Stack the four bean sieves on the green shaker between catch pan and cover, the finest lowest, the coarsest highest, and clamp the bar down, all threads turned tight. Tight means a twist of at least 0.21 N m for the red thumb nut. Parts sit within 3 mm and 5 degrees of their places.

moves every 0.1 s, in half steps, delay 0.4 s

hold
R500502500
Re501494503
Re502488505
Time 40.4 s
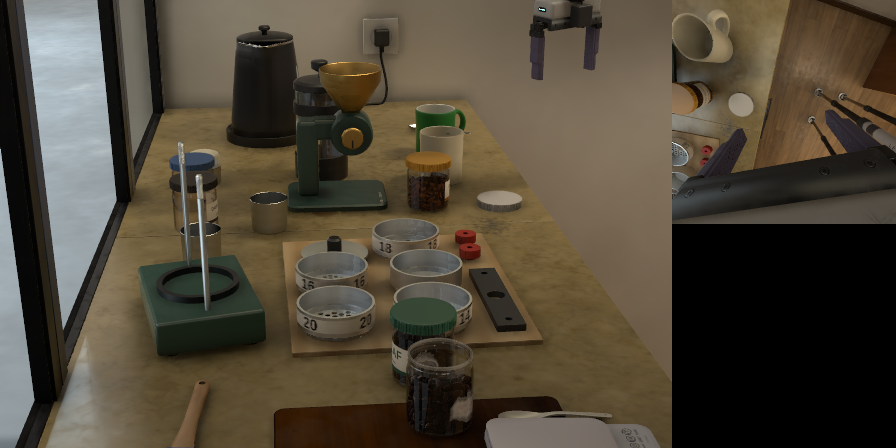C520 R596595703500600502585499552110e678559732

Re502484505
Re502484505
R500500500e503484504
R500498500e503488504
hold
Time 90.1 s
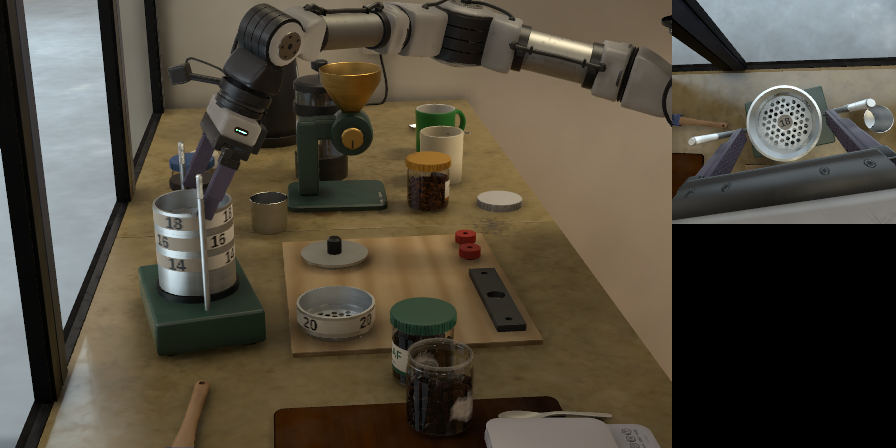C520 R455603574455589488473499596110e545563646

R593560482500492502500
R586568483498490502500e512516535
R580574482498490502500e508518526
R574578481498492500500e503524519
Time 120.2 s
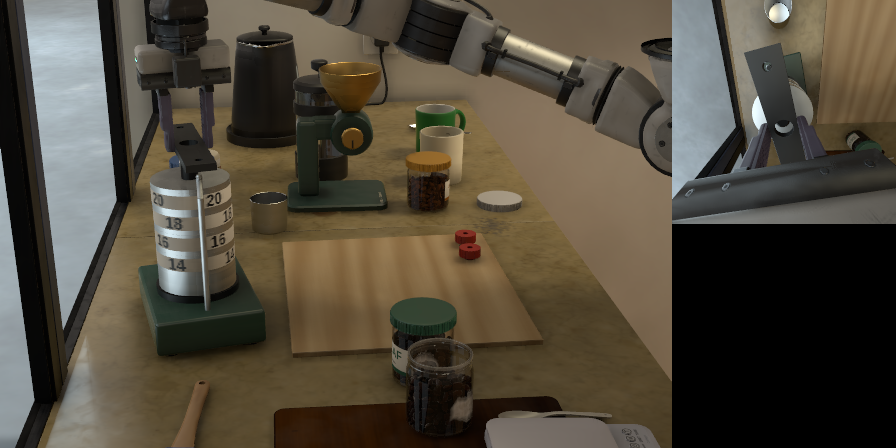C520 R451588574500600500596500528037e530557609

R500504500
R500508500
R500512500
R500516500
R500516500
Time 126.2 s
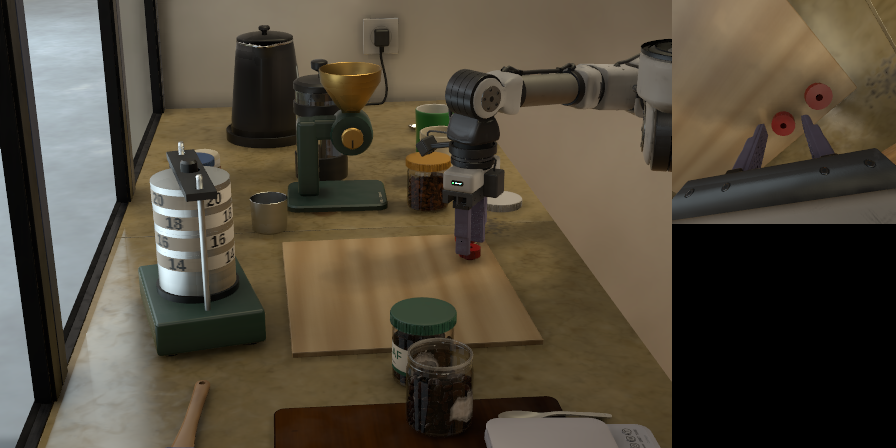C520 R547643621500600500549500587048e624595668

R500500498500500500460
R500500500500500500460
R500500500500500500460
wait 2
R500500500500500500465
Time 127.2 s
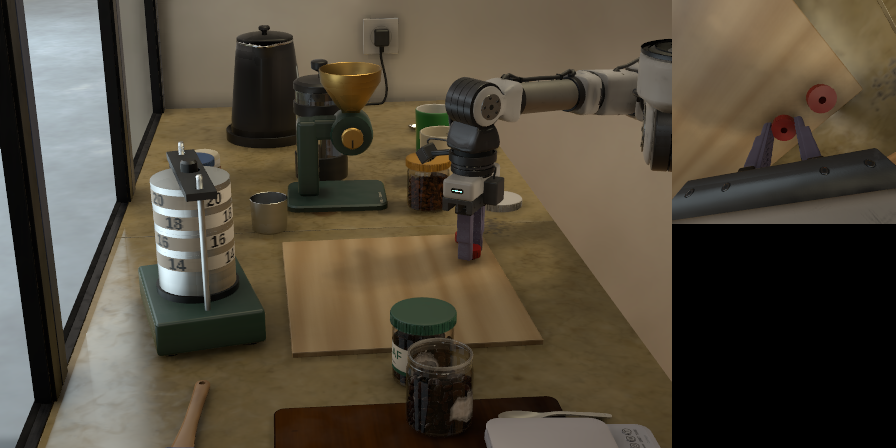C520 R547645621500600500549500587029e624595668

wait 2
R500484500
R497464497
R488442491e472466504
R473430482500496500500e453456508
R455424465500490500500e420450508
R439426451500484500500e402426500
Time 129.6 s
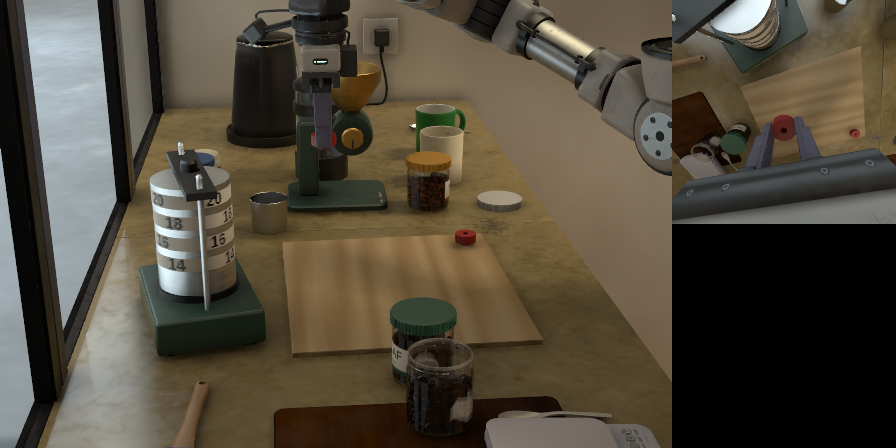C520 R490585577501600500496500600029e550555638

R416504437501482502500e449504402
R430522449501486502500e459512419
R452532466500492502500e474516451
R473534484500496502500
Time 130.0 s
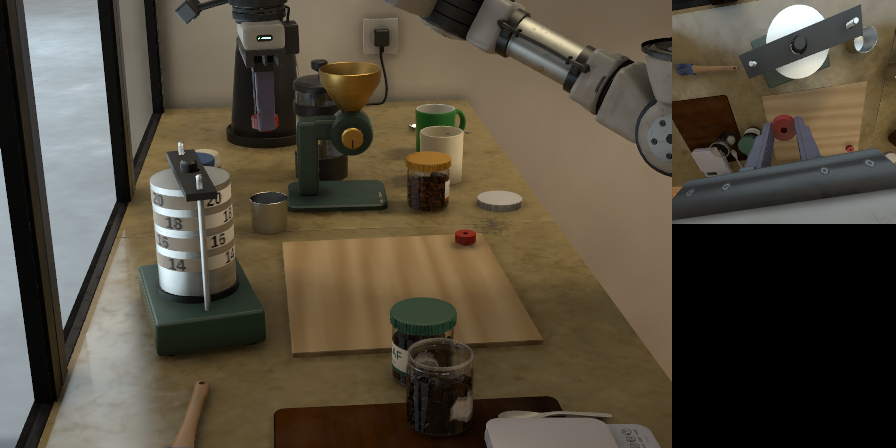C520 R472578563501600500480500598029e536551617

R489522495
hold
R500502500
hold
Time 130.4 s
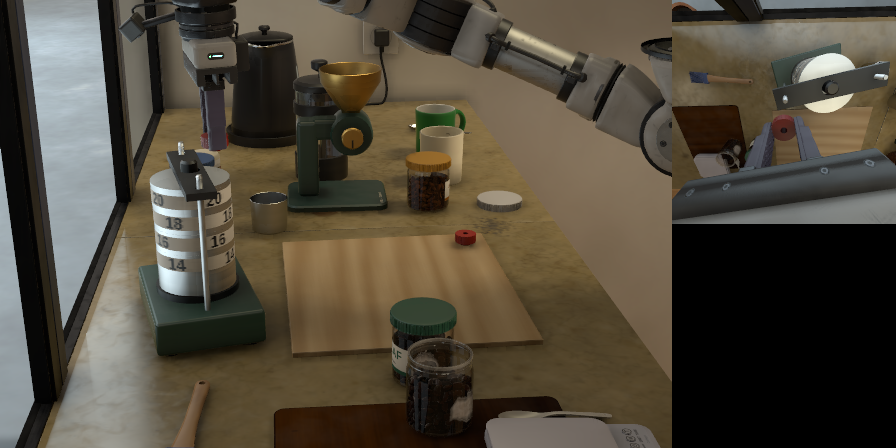C520 R461583555500600500473500596029e530554605

hold
hold
R488504506
R478510507
R478514505
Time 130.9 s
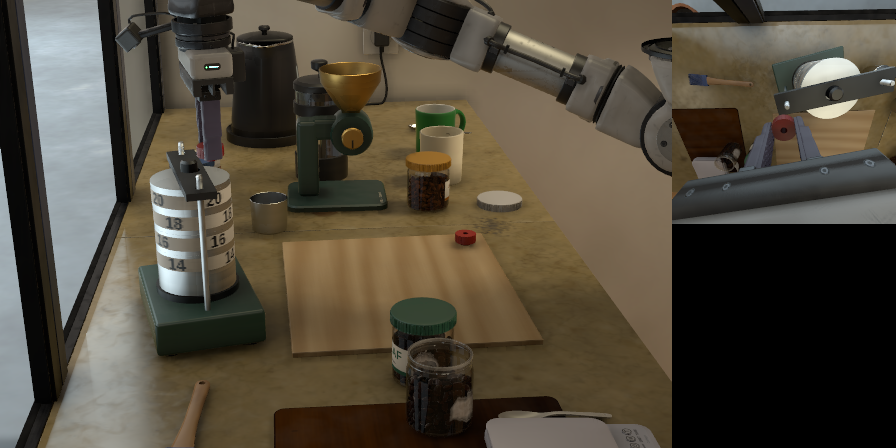C520 R460584554500600500473500596029e530555605

R485516503
R493516503
R500518500
R500518500
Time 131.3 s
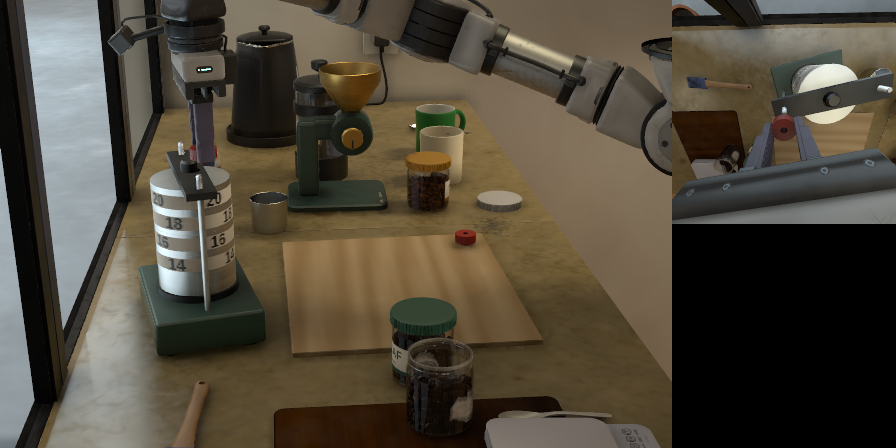C520 R457586555500600500473500596029e528556603

R500518500
R500518500
R500518500
hold
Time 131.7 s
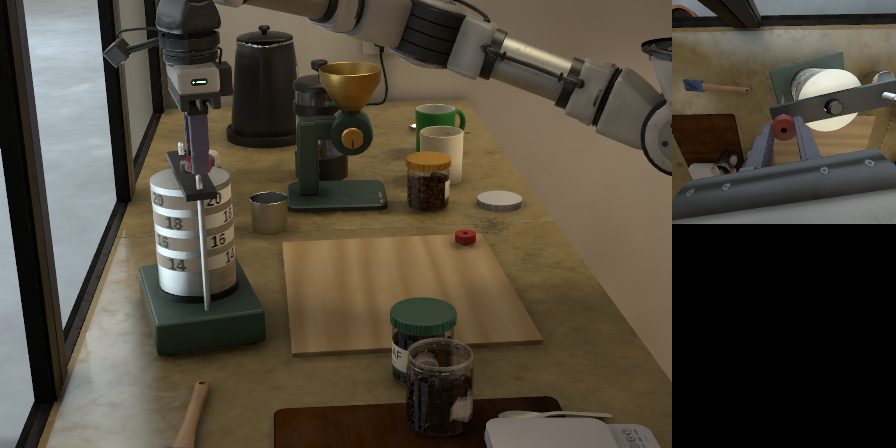C520 R456589556500600500473500596029e528558604

hold
hold
R500502502502544500500e502490499
R500502502502588500500
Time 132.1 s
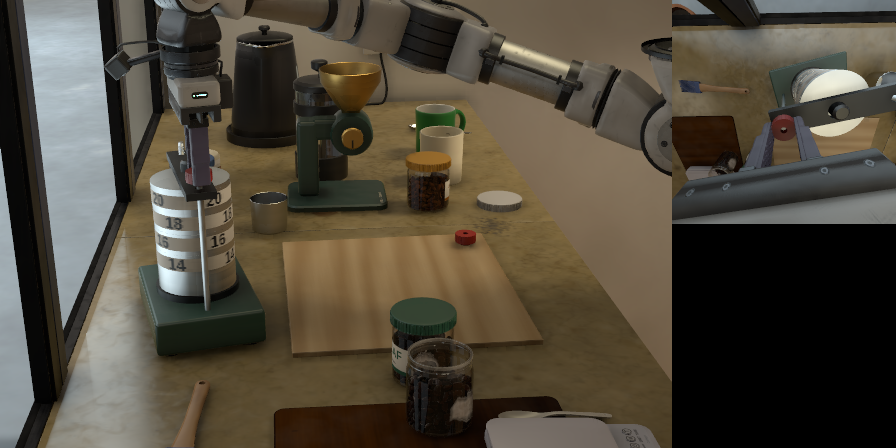C520 R456592555500600499473501596029e528560605

R500502502502608500500e502490499
R500502502502610500500
R500502502502612500500e502490499
R500502502502610500500
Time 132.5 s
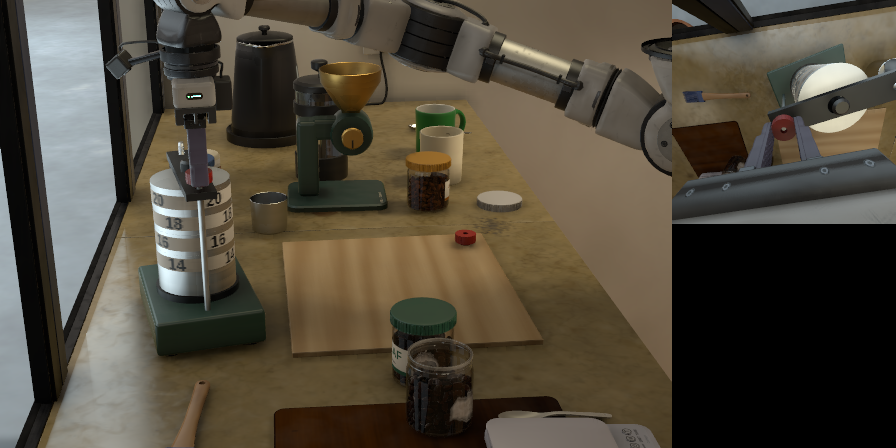C520 R456592555500600499503501600029e528559605

R500502502502610500500e502488499
R500502502502610499500
R500502502502610499500e505486497
R500502502502610499500
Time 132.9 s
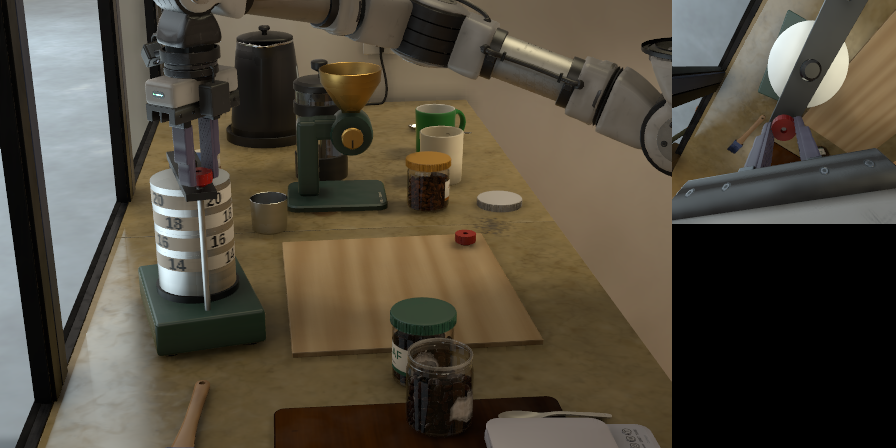C520 R456592555500600499574501567029e529557605

R500502502502610499500
R500502502502610499500e505488495
R501502502502610499500
R501502502502610499500e505486495
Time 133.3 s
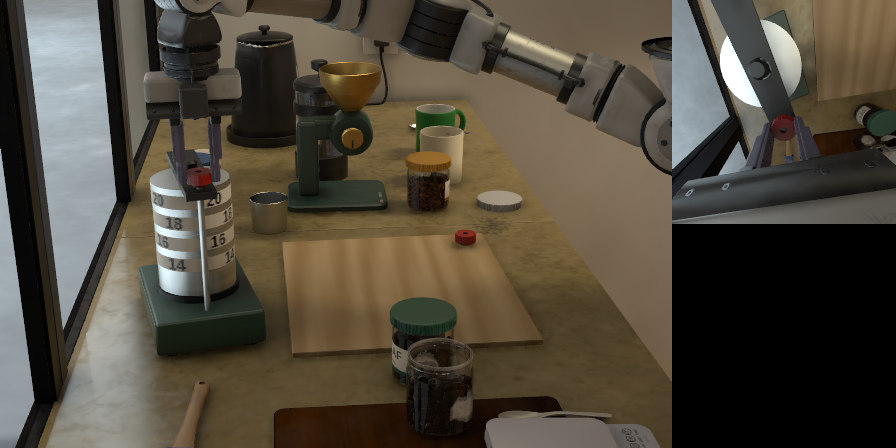C520 R456592555500600499600500494029e529555605

R501502502502610499500
R501502502502610499500e505486495
R501502502502610499500
R501502502502610499500e506484493
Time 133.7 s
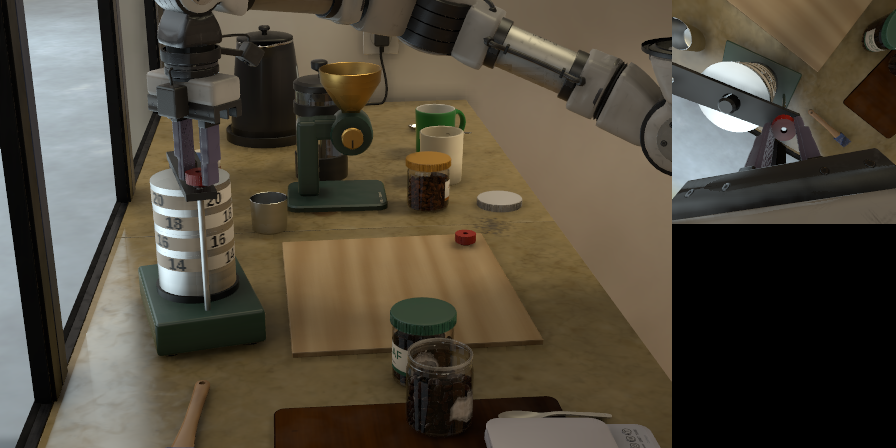C520 R456592555499600499565500424029e530552605

R501502502502610500500e500498498
R501502502502610500500
R501502502502610499500
R501502502502610500500
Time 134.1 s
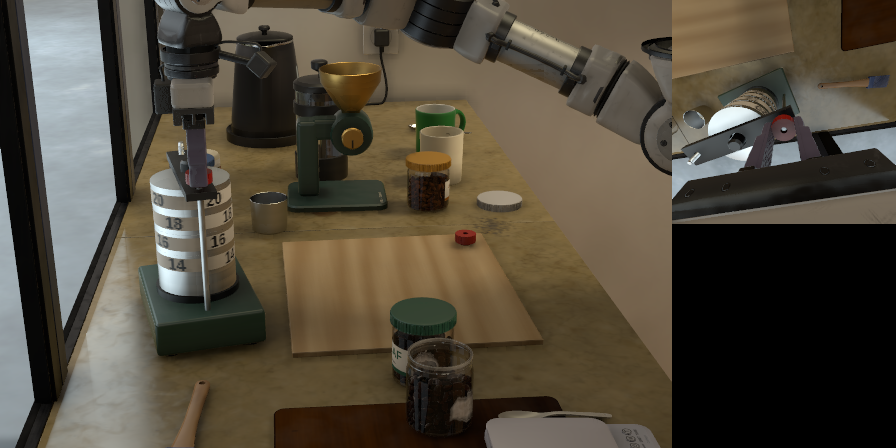C520 R456592555499600499491499400029e531549604

R501502502502610500500
R501502502502610500500
R500502502502610500500
R500502502502610500500
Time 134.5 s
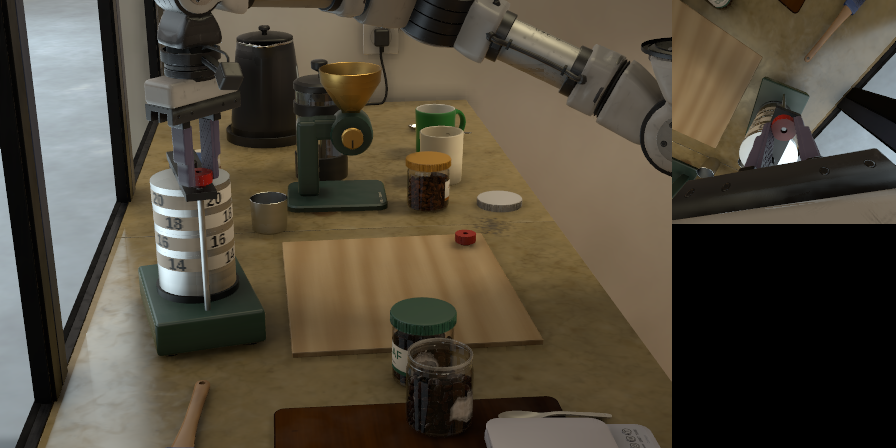C520 R456592555499600500429499429029e531550604

R500502502502610500500
R500502502502602500512e506484493
R500502502502566500500
hold
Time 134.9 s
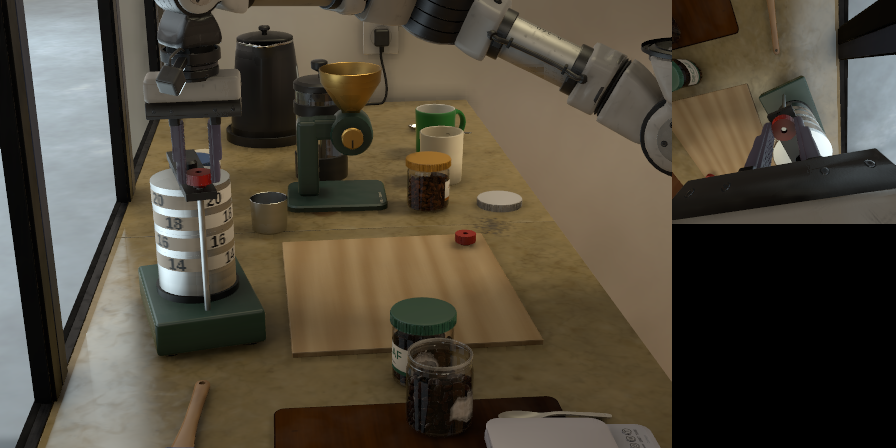C520 R456592555500600500401500511029e532548604

hold
hold
hold
R502500500500500500500
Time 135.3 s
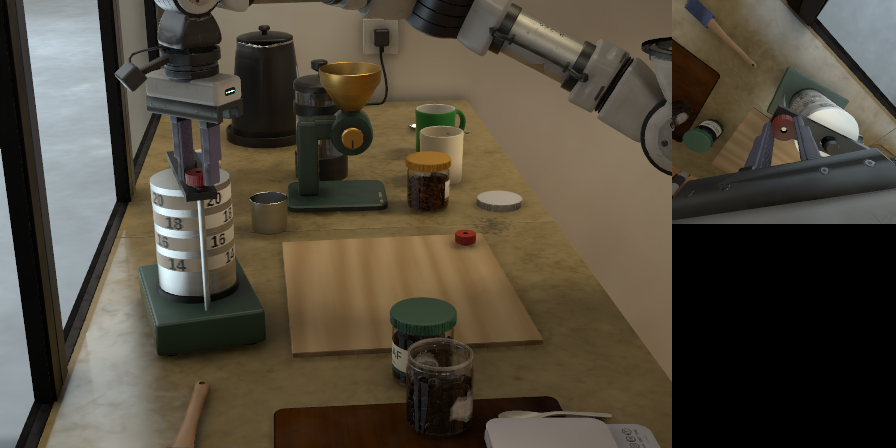C520 R456593555500600500418500557039e532546603

R500500500
hold
hold
hold
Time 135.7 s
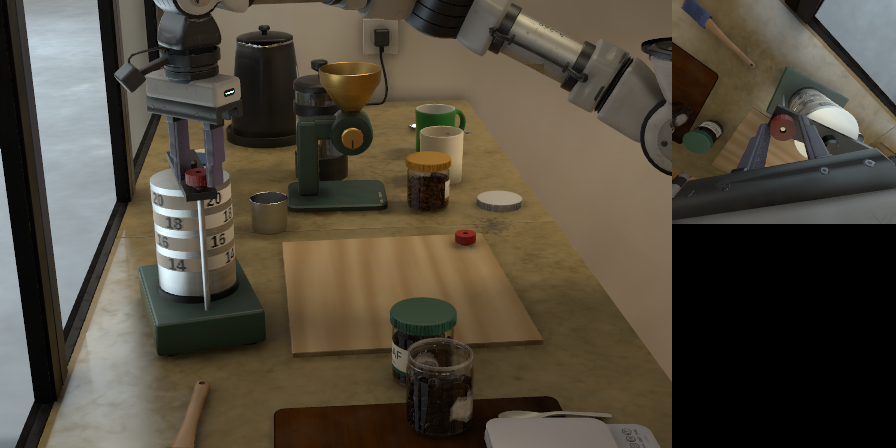C520 R456593556500600500418500557041e533546603

R500500500500454498500
R500500500500410498500e497512503
R500500500500390500500
R500500500498388500500
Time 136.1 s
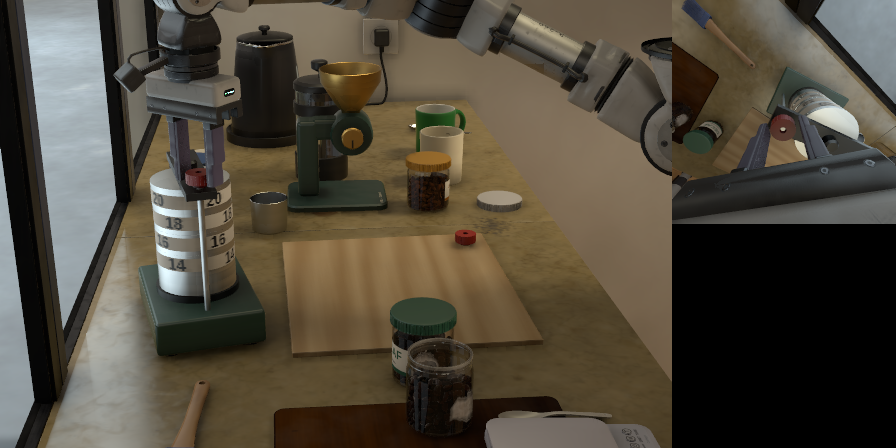C520 R456593555500600500418500557041e532546603

R500500500499388498500e497514505
R500502500500388500500
R500500500500388500500
R500500500500388498500e498512501
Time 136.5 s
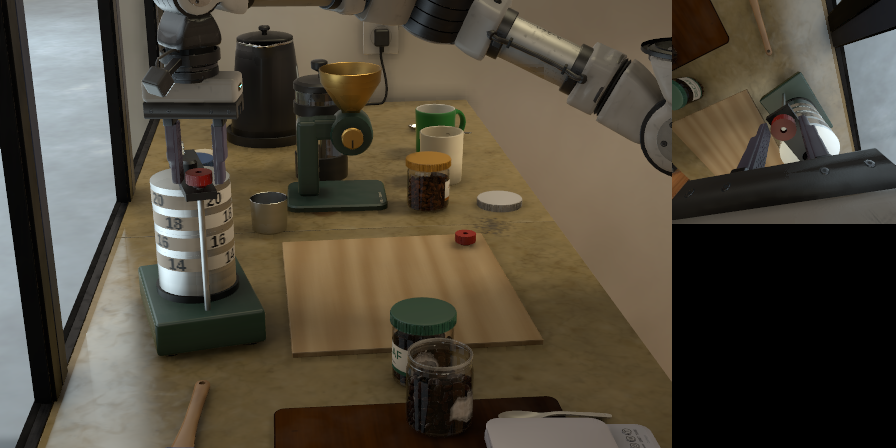C520 R456593555500600500401500488041e531550604

R500500500500390498500
R500500498498388500500
R500500500498388500500e495512503
R500500502500388498500
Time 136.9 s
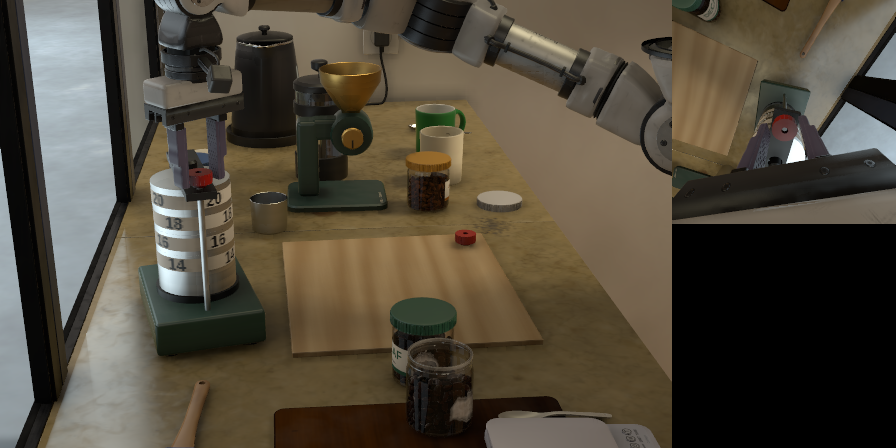C520 R456593556500600500440500420041e530552605

R500500500500388500500e496506499
R500502498500388500500
R500500500500388500500
R500500500500388498500e497510497
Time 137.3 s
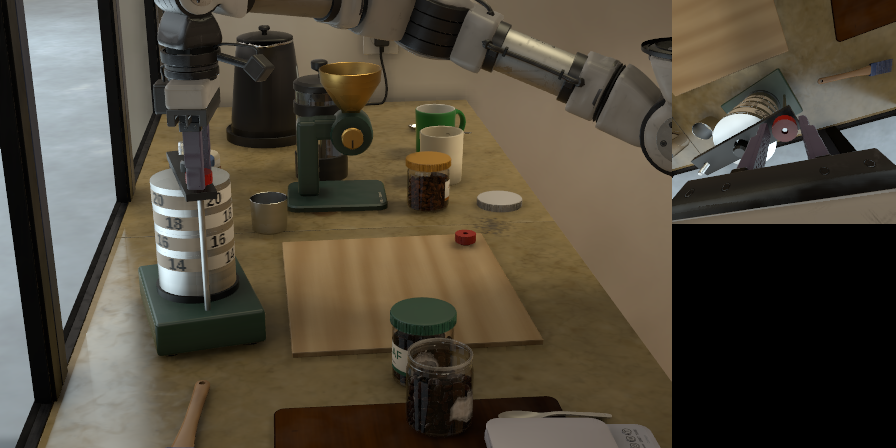C520 R456593556500600500517500401041e529555605

R500500500500390498500
R500500498500390500500e496506499
R500500500498388500500
R500500500499388498500e500506500
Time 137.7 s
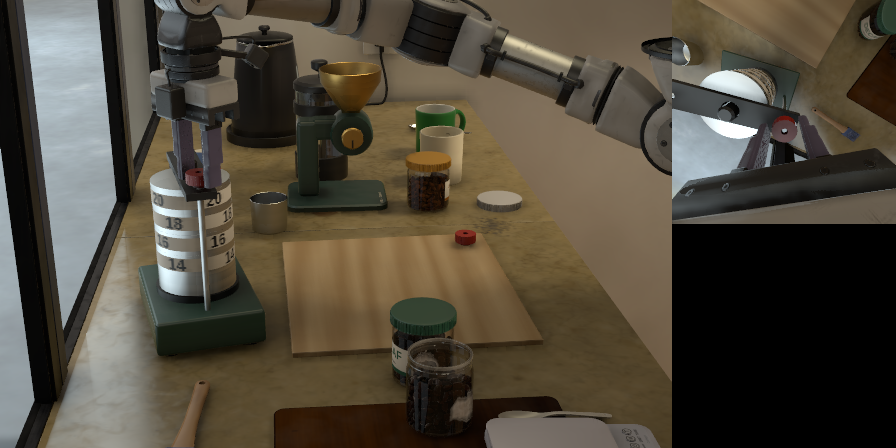C520 R456593556500600500583500445041e529557605

R500500500500388498500
R500500500500388500500
R500500500500388500500e500508502
R500500502500388500500
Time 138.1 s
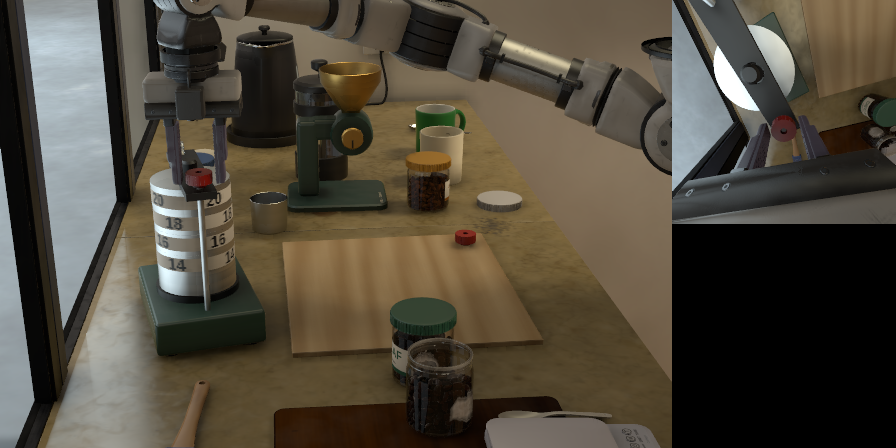C520 R456593556501600499597500522041e528559605

R500500500500388500500e498502500
R500502498499388498500
R500500500498388500500e496504499
R500500500498396500500
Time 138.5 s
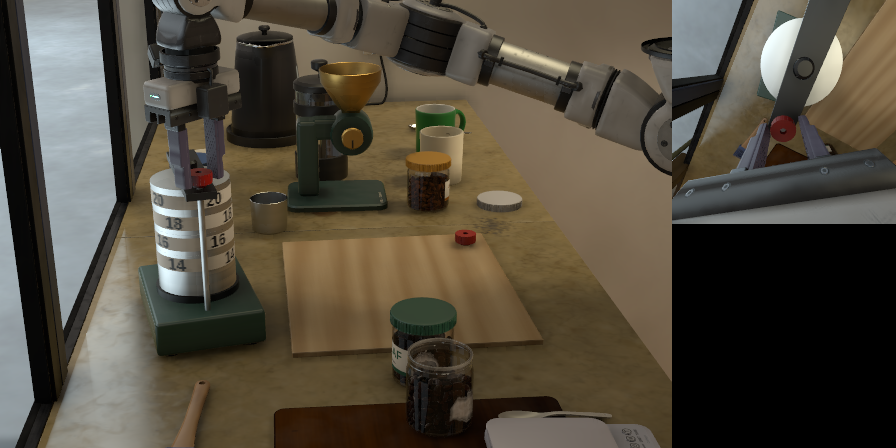C520 R456593556500600500551500586041e527561605

R500500502500434500500
R500500500500474500500
hold
R500500500500500500460
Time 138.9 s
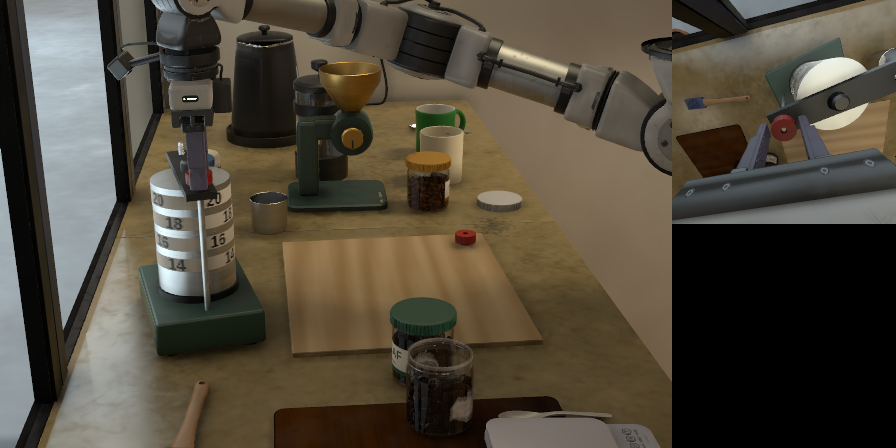C520 R456593556500600500474500597041e527562605

hold
hold
hold
hold
hold
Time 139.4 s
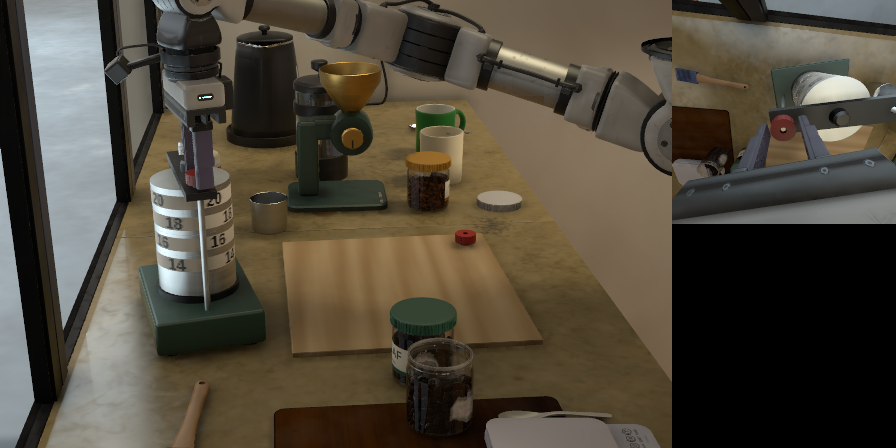C520 R456593556500600500463500593041e527562605

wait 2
R500500500500546500500e502492500
R500500500502592500500
R500500502502610500500
R500500502502610500500e502490499
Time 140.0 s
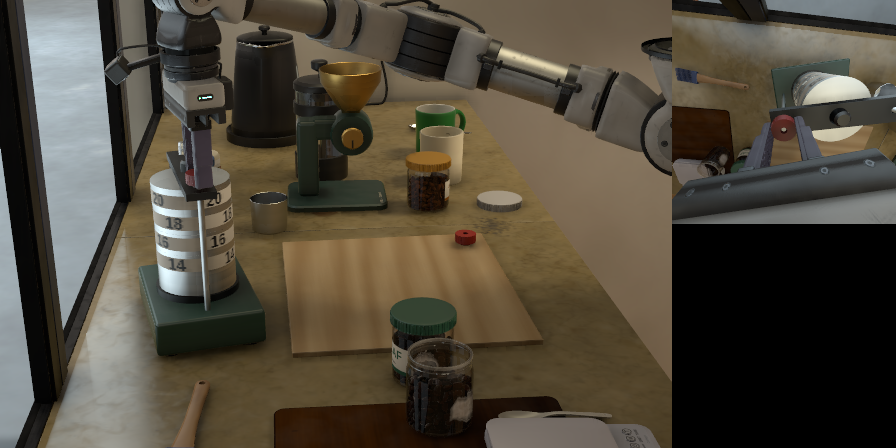C520 R456593555500600500463500593030e527562605

R500500502502612500500
R500500502502612500500
R500500502502612500500e502490500
R500500502504612501500
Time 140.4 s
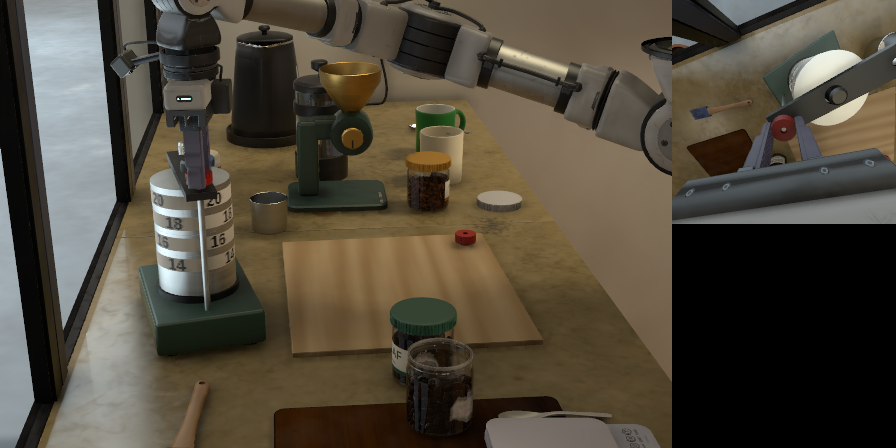C520 R456593555501600500523500597030e527561605

R500500502504612501500
R500500502502612500500e502490499
R500500502502612500500
R500500502502612500500e505486497
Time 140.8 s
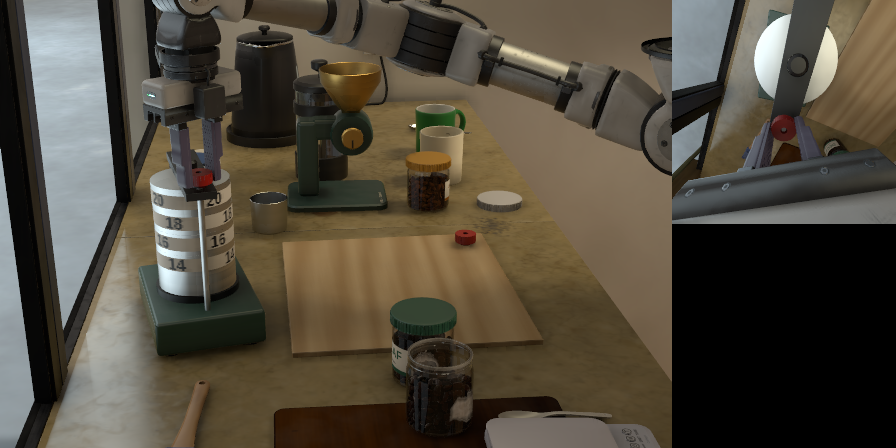C520 R456593555500600499587500550030e528560605

R501500502502612500500
R501500502502612500500e502488499
R501500502502612500500
R501500502502612500500e504486499
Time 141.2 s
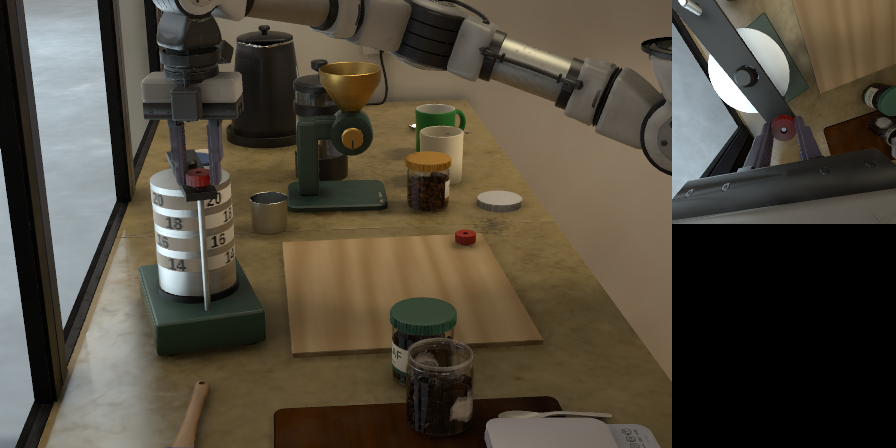C520 R456593555500600499596500471030e528558605

R501500502502612500500
R501500502502612500500e503486497
R501500502502612500500
R501500502502612500500e505484497
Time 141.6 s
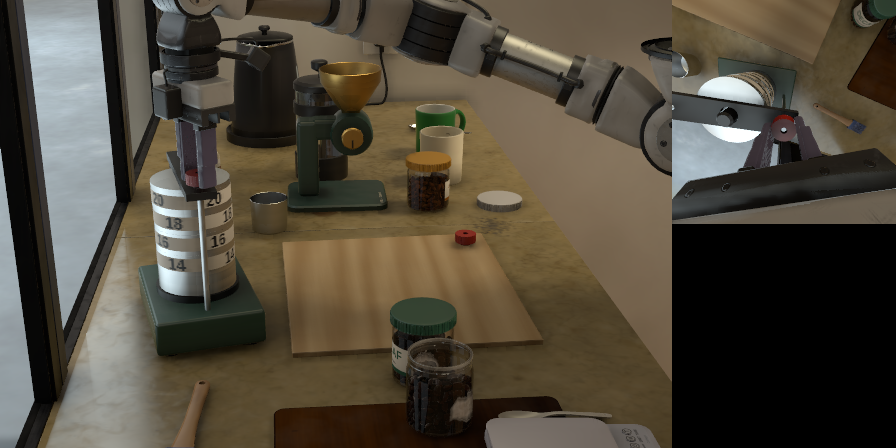C520 R456593555500600499545499411030e529556605

R501500502502612500500
R501500502502612500500e505482495
R501500502502612499500
R501500502502612499500
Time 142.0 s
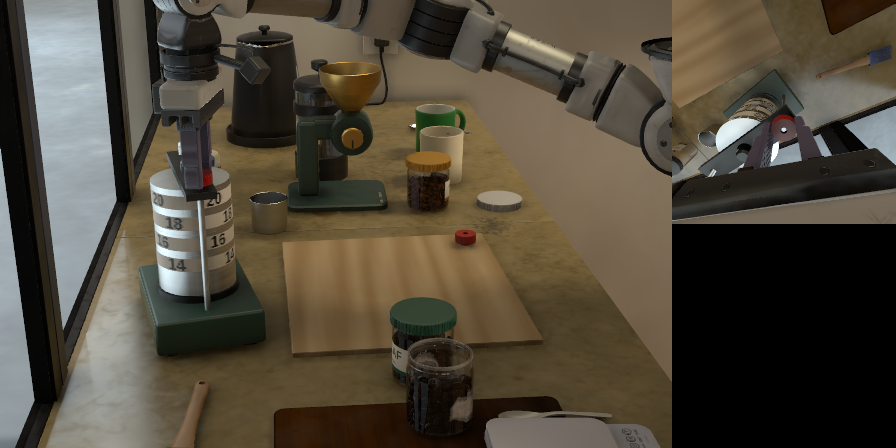C520 R456593555500600499466499406030e530553605

R501500502502612499500e504482491
R501500502502612499500
R500500502502612499500
R500500502502604499510e504486491
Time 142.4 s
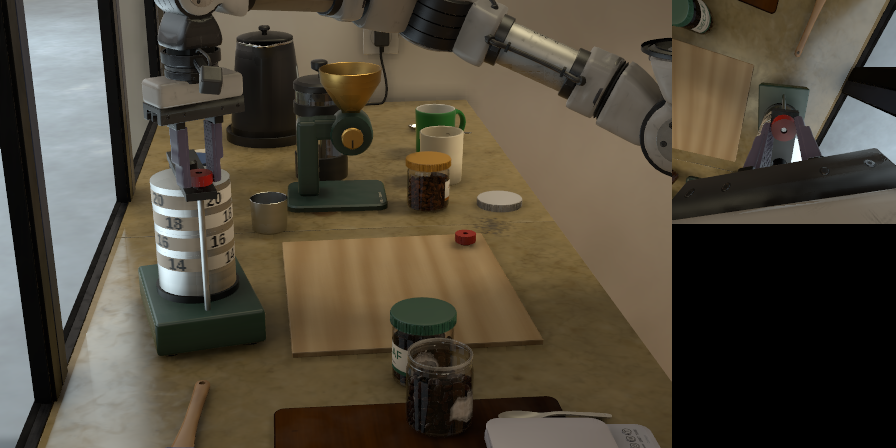C520 R456593555499600499408499460030e531551605

R500500502502568499500
hold
hold
hold
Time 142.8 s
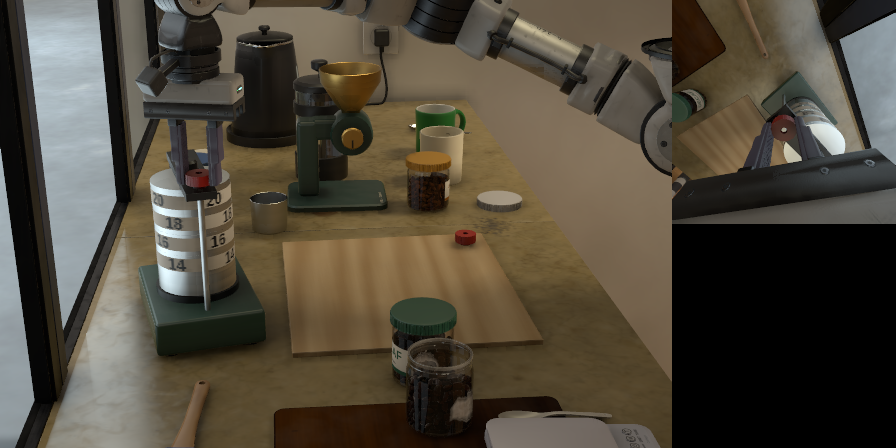C520 R456593555499600499408500539030e532548604

hold
R500500500500500500500
R500500500
hold
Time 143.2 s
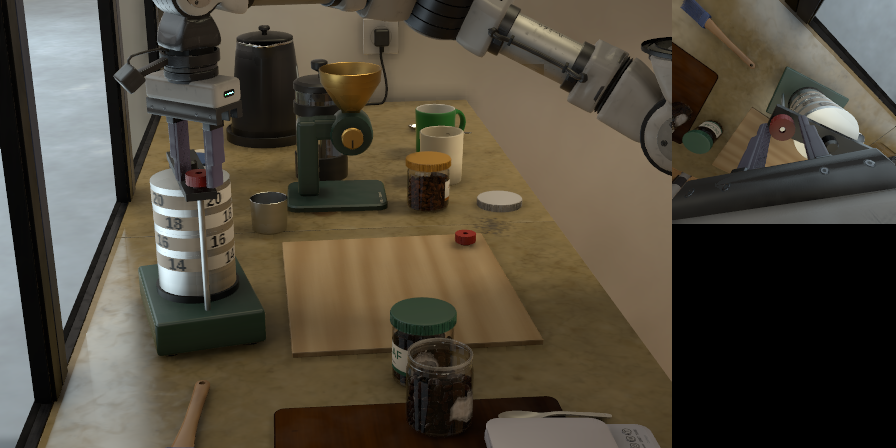C520 R456593556500600500418500557040e532547603

hold
R500500500500454500500
R500500500500410500500e497510505
R500500500500390500500
R500500500500388500500e495512505
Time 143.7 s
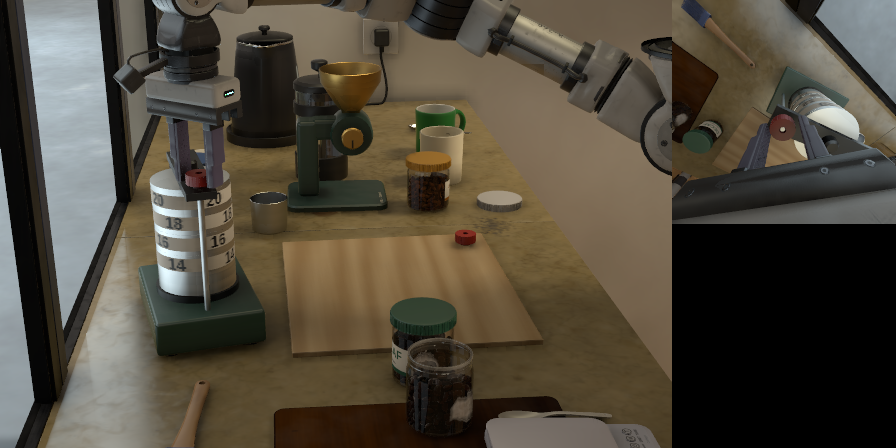C520 R456593556500600500418500557040e532547603

R500502500499388498500
R500500500499388498500e495514503
R500500498500388498500
R500500500500388500500e496510501
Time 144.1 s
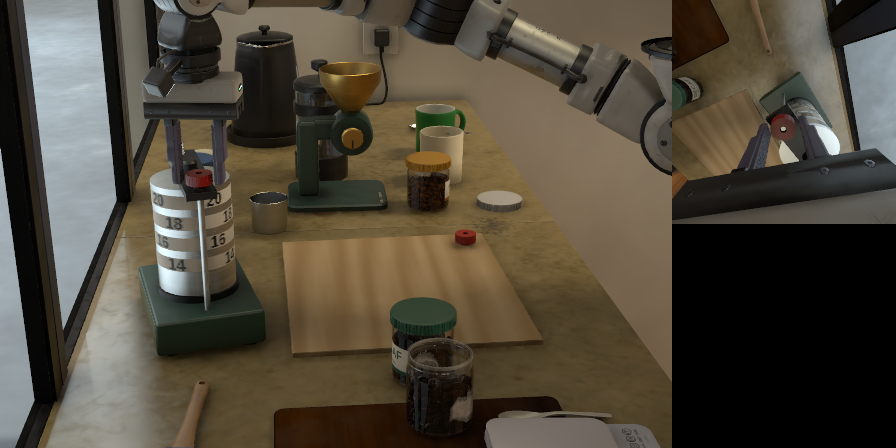C520 R456593556499600500401499488040e531550604

R500500500500388500500
R500500500500388500500
R500500498499388498500e496510499
R500500500499390498500
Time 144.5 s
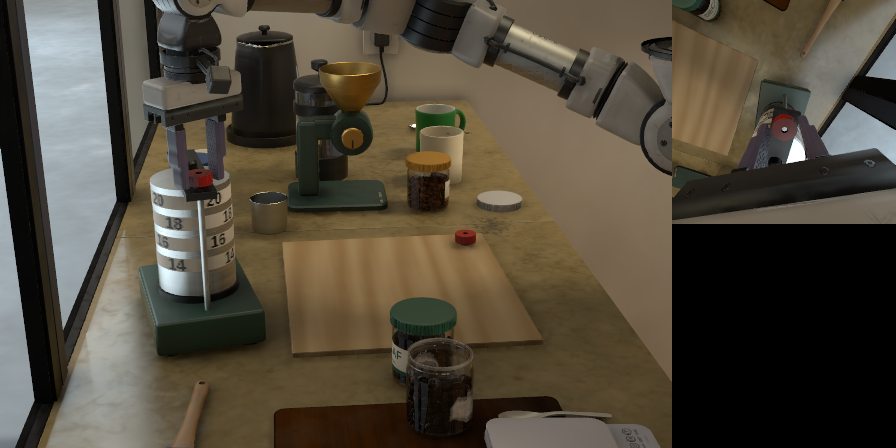C520 R456593555500600500440500420040e530553605

R500500500500390500500
R500500500500388500500e496510501
R500500500500388498500
R500500500500388500500e496506499
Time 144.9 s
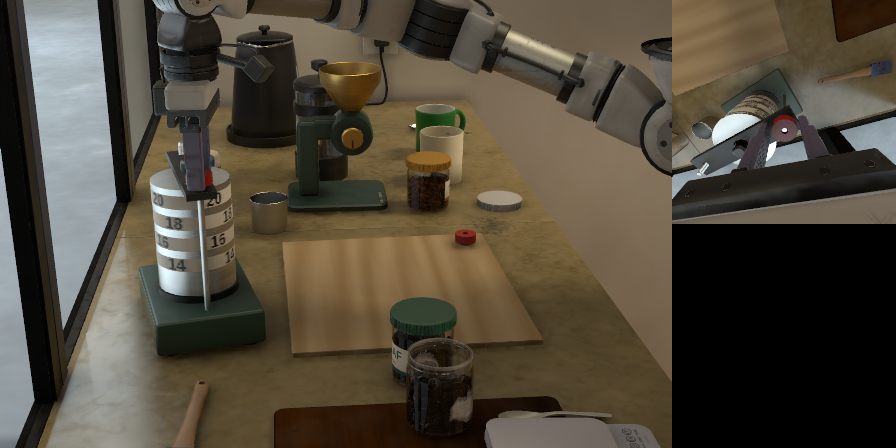C520 R456593555500600499517499401040e529555605

R500502498498388500500
R500500500500388500500
R500500500500388500500e495506497
R500500500500388498500
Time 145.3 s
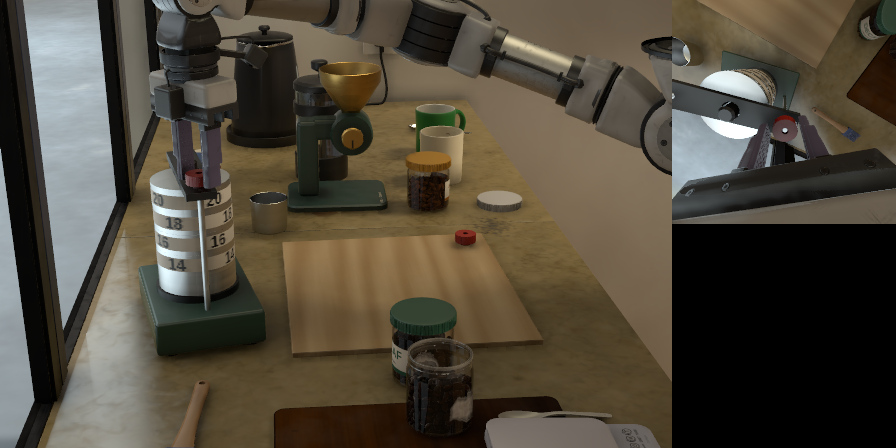C520 R456593555500600500583500445040e528557605

R500500500500388498500e500504498
R500500500500388500500
R500500500498388500500
R500500500498388500500e498508501
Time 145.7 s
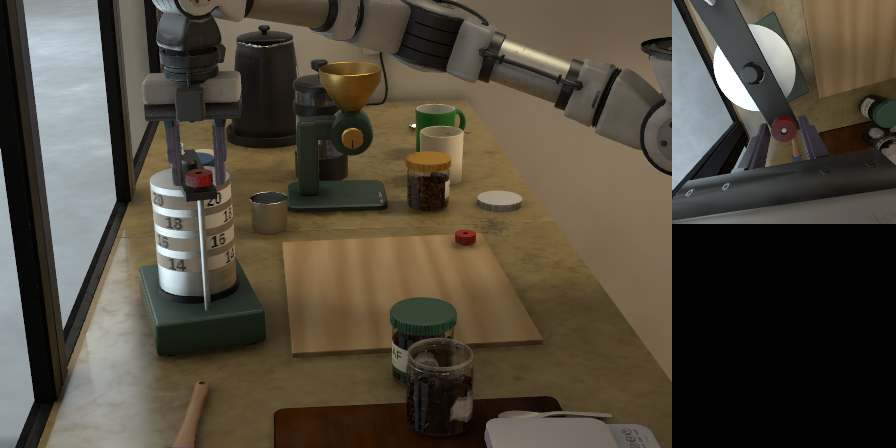C520 R456593556500600500597500523040e528559605

R500500500500390500500
R500500500500390500500e500500500
R500500500500388498500
R500500500500396498500
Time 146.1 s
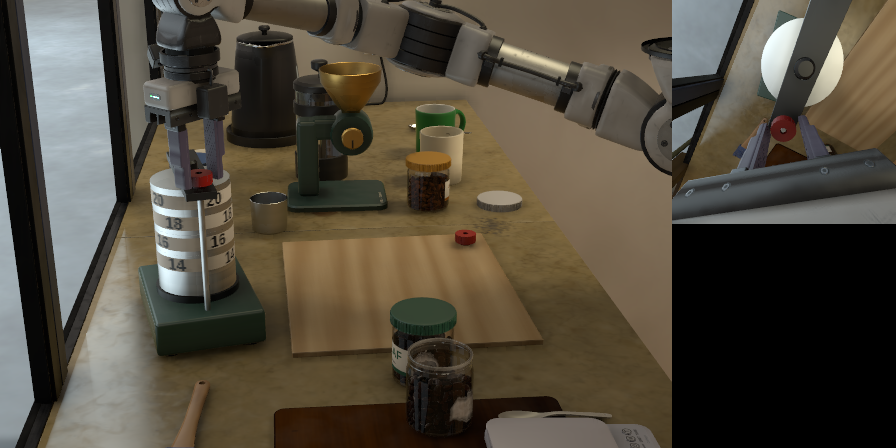C520 R456593556500600500550500587040e527561605

R500500500498434500500
R500500500498474500500
hold
R500500500502500500460
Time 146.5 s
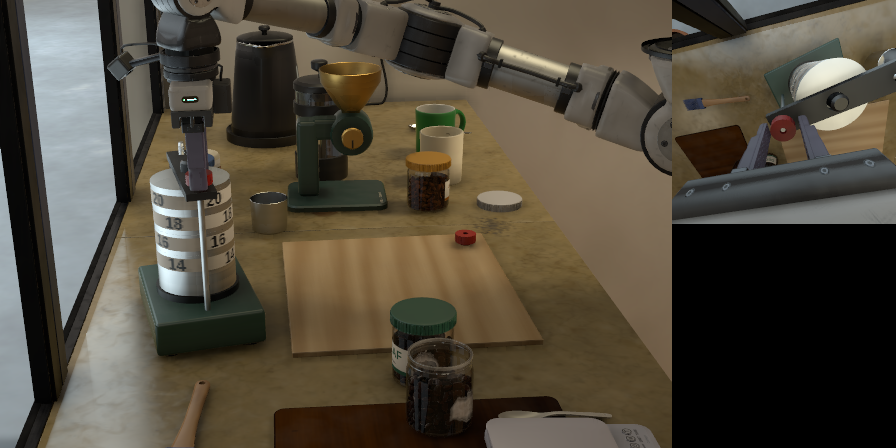C520 R456593556500600501474499597040e527562605

hold
R500500500500500500500
hold
hold
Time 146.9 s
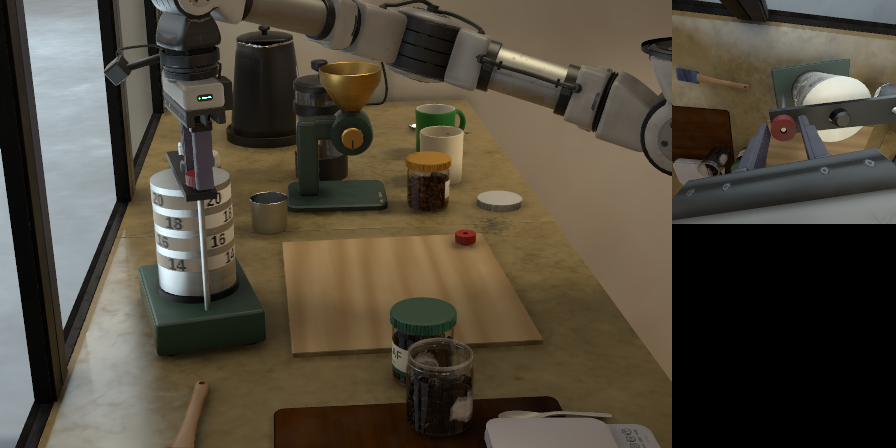C520 R456593556500600500463500593040e527563605

hold
hold
hold
R500500500500546500500e505492503
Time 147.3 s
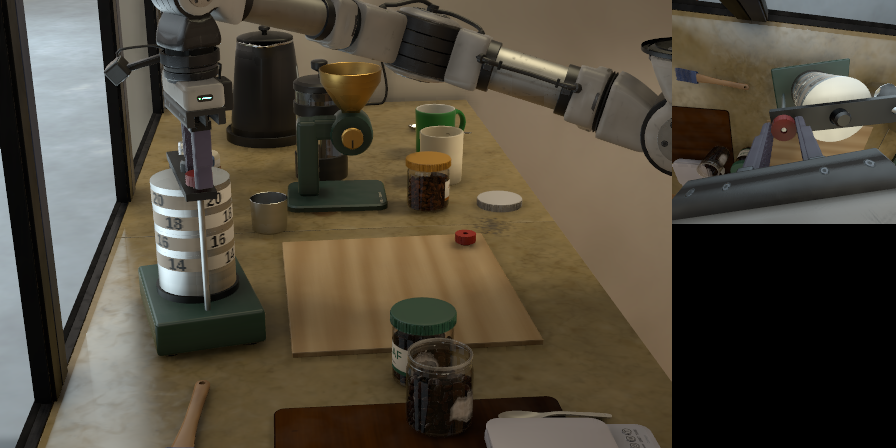C520 R456593555500600500463500593031e527563605

R500500500500592500500
R500502502502610500500e504492501
R500502502501610502500
R500502502501612502500e501492502
R500500502502612500500
R500500502502612500500e502492500
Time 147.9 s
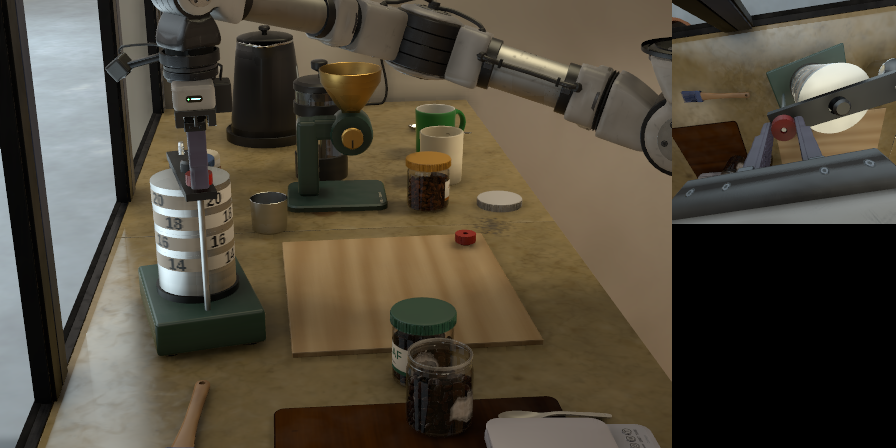C520 R456593555501600500494500600031e527562605

R500500502502612500500
R500500502502612500500e504492501
R500500502502612500500
R500502502502612500500e502488499
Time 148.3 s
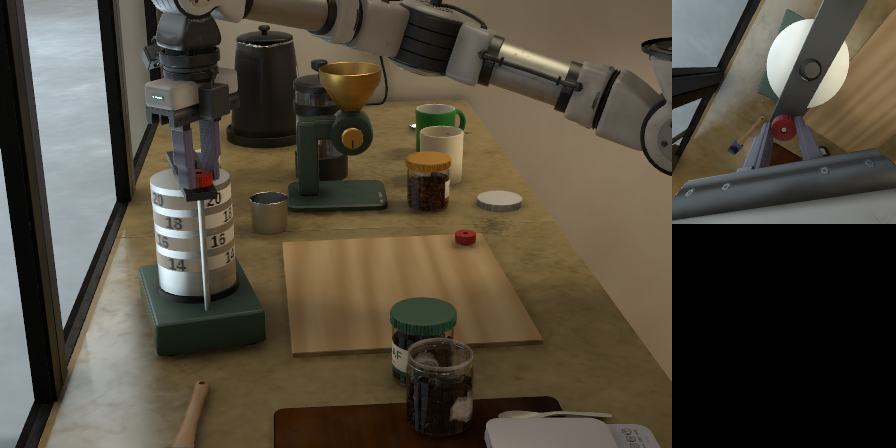C520 R456593555500600499568500574031e527561605

R500502502504612501500
R500502502504612499500e507486497
R501502502502612500500
R501500502502612500500
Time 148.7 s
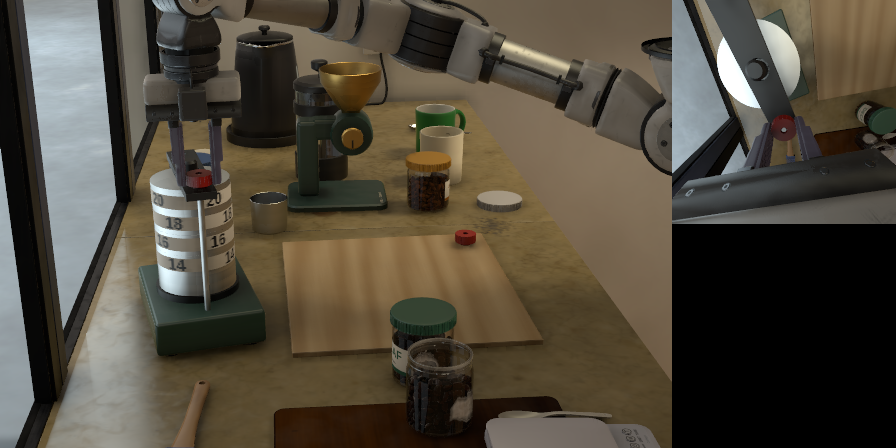C520 R456593555500600499600500491031e528559606

R501500502502612500500e504488499
R501500502502612500500
R501500502502612500500e504486499
R501500502502612500500
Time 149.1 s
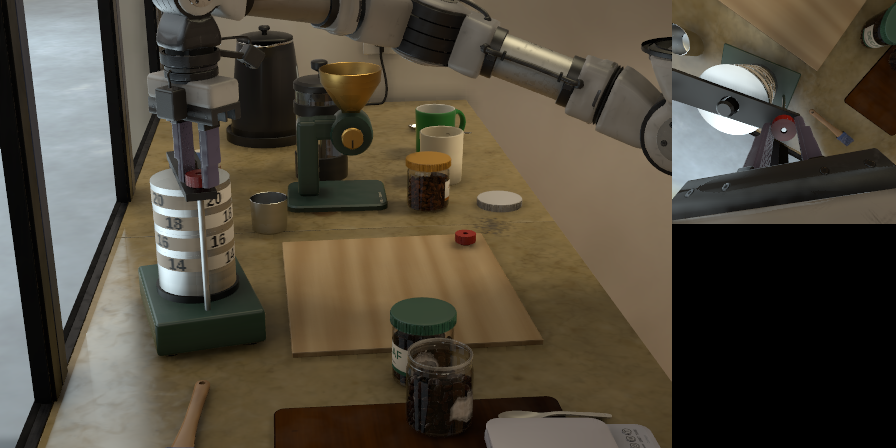C520 R456593555500600499562499422031e529557606

R501500502502612500500e505482497
R501500502502612500500
R501500502502612499500
R501500502502612499500e504486493
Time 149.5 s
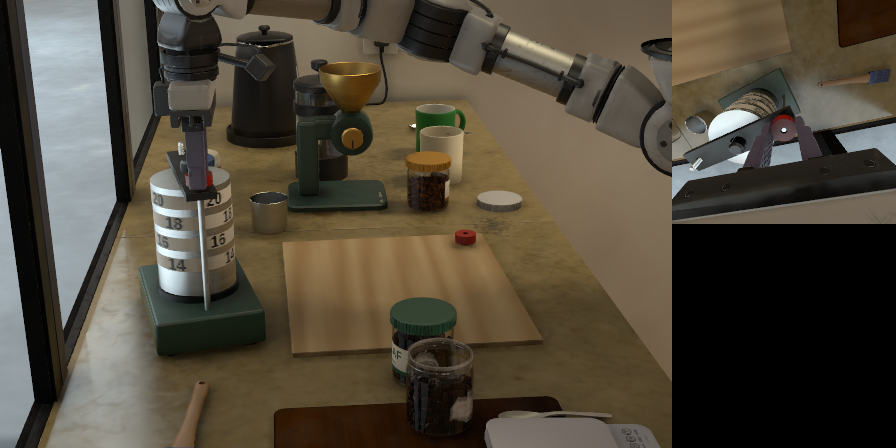C520 R456593555500600499485499401031e530554606

R501500502502612499500
R501500502502612499500e504484491
R501500502502612499500
R500500502502612499500e505484489
